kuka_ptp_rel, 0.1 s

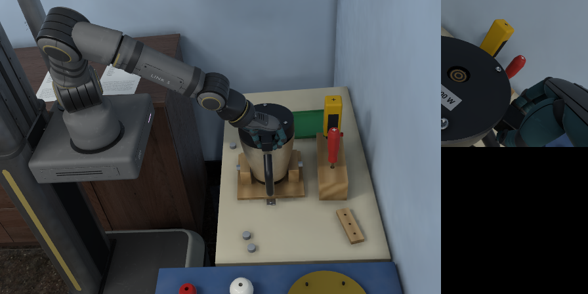R joints 67 32 54 109 -17 19 -8, 521 -104 201, -2 12 -99, 100 1 -1, 21, tips 12 21 104, 17 54 105, 3 55 105. Torso joints 527. Base. Camera 550 -928 952, -13 73 -67, 99 6 -13

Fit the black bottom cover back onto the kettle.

PTP_REL {A1 -0.38, A2 -0.13, A3 -0.35, A4 -0.19, A5 -0.01, A6 0.25, A7 0.38}
GRIP(5.7)
